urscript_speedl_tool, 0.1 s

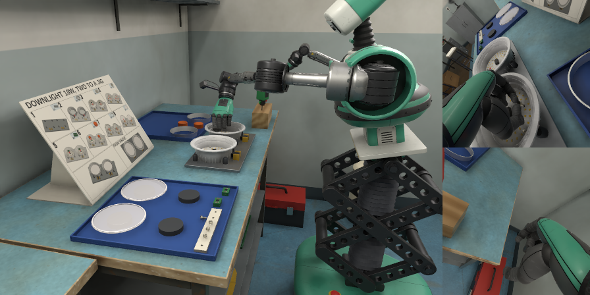R 293 330 1676, 0 100 1, -92 -1 40, 35, tips 15 13 125, 15 81 125, 6 43 74, -10 40 66, -22 39 59. L -13 415 1221, -4 100 -3, 22 3 98, 0, tips 17 -37 107, 19 -54 109, 7 -44 64, -10 -42 58, -22 -41 52. Base. Camera 1229, 0 36 93, 100 0 0

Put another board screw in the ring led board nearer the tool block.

speedl(in_tool([0.000, 0.000, 0.000, 0.00, 0.00, 0.00]), a=5) # right
rq_move(162) # right
set_thumb([0.000, 0.000, 0.000]) # right
set_index([0.000, 0.000, 0.000]) # right
set_middle([0.000, 0.000, 0.000]) # right
set_ring([0.000, 0.000, 0.000]) # right
set_little([0.000, 0.000, 0.000]) # right
speedl(in_tool([0.004, 0.003, 0.019, 0.00, 0.00, 0.00]), a=5) # left
rq_move(255) # left
set_thumb([0.000, 0.000, 0.000]) # left
set_index([0.000, 0.000, 0.000]) # left
set_middle([0.000, 0.000, 0.000]) # left
set_ring([0.000, 0.000, 0.000]) # left
set_little([0.000, 0.000, 0.000]) # left
set_base([0.000, 0.000, 0.00])
